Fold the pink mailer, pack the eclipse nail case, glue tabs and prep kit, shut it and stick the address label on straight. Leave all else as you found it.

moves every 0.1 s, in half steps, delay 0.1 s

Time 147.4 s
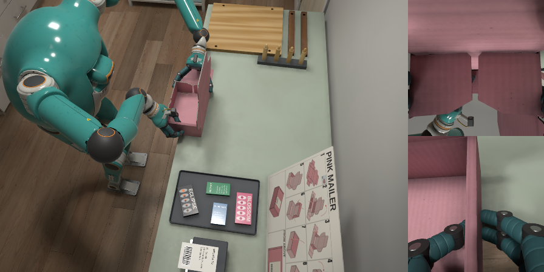C559 R469765415556583495486503401004t500491642i512511645m488512645e431681352 L482762464483537409598494480126t500578642i512421643m488422643e454699567

Lt500489504i500513505m500509504
Lt500493503i500511504m500506503
R500500502 Lt500483506i500520507m500514506
R500502502 Lt500477507i500524507m500519506
R500504502 Lt500473508i500527508m500522507
R500506502 Li500528508m500522507
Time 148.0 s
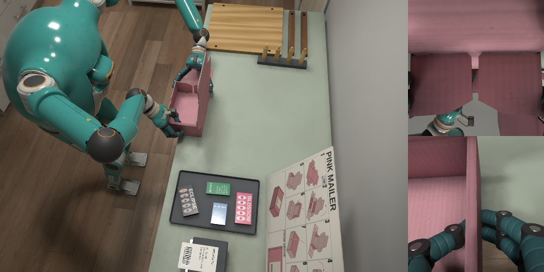C559 R469766415556583495486503401004t500491642i512511645m488511645e431681352 L482762464483537409598494479126t500578642i512421643m488422643e454699567

R500508502
R500508502
R500506502i500482491
R498508502
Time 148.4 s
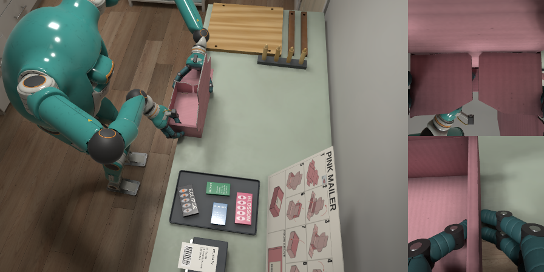C559 R469767415556583495486503401004t500491642i512511645m488511645e431682352 L482762464483537409598494480126t500579642i512421643m488422643e454699567

R498512502
hold
hold
R500514502498500502500e508502511
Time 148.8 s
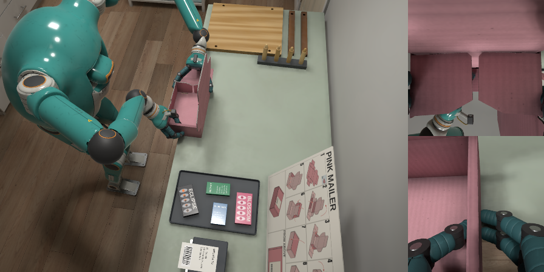C559 R469767415556582495486503401003t500491642i512511645m488511645e431683352 L482762464483537409598494480126t500579642i512421643m488422643e454699567

R498516502496502503500m500480491
R498518502494504503500
R498520502494504503500t500519490i500483493m500483493
R498524502494504503500
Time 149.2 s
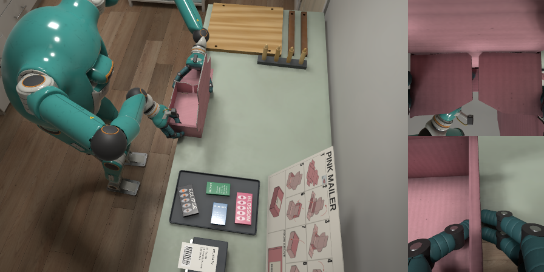C559 R469767415556582490484499401003t500491642i512512645m488511645e433682355 L482762464483537409598494480126t500579642i512421643m488422643e454699567

R498526502495504505500
hold
Lt500480507i500522508m500516506
Lt500485506i500518507m500512505
